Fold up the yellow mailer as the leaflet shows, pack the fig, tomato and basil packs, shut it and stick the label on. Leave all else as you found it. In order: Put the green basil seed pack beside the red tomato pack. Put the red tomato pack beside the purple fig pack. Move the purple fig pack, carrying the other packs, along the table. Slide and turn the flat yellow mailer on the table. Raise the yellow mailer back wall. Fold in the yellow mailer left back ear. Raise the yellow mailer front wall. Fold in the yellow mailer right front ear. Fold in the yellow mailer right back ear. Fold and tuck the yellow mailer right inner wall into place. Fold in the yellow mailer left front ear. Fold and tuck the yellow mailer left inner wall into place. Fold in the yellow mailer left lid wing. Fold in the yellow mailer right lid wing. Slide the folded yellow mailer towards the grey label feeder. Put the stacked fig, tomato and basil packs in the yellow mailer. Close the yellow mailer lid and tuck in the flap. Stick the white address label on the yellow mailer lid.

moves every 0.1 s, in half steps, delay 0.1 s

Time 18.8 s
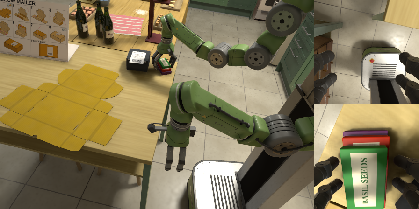C545 R523680520500600500406500465076t518454647i518546647m482546647r482454647e584632475 L526655354500600500502500600090t518553647i518447647m482447647r482553647e598620350

R503422500
R503452500
R501484498
hold
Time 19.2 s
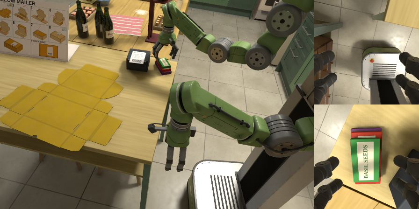C545 R523668520500600500406500465076t518454647i518546647m482546647r482454647e583626476 L526655354500600500502500600090t518553647i518447647m482447647r482553647e598620350

hold
R493476510515466496500t500497500i500503500m500503500r500497500 L493502480489506504500
R483452520532432491500t500493500i500507500m500507500r500493500 L483504460478514509500
R474442525540422487500m500506500r500493500 L472504447472518511500
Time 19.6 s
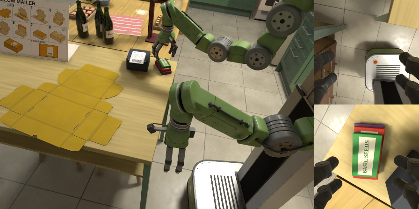C545 R522664523501600508414505450079t518452647i518548647m482548647r482453647e582625475 L524656351498600494505506600090t518553647i518447647m482447647r482553647e598620350

R468446529541422486500 L466502439468520513500
R463452532543424482500 L457494430461524516500
R456454535546426479500 L448484426453528520500
R448458536548428476500 L441472426449528522500
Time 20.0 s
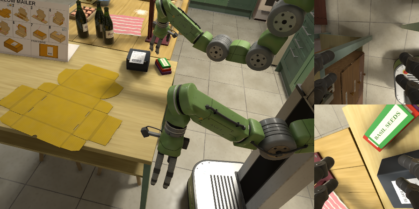C545 R514653530500592539457535417089t518447647i518553647m482552647r482447647e579621471 L515655337485594470520532593090t518553647i518447647m482447647r482553647e596624350

R442460537549430474500 L436462429446528522500
R436458532552432471500 L432452437445528524500
R432454527553434470500 L434442448445528526500
R427450520557438468500 L434432458445528526500
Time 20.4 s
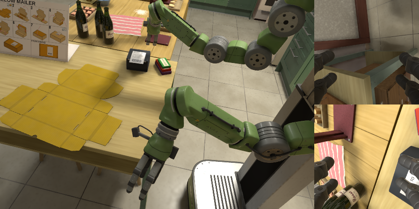C545 R500644539490574567511568427090t518447647i518553647m482553647r482447647e575621468 L500646322463573442528568567090t518553647i518447647m482447647r482553647e595629351

R425446514560442467500 L437424468445528526500
R420442503561444466500 L438418479448528526500
R418442493564446465500 L443414490448528526500
R416438479566450465500 L449412502445528526500
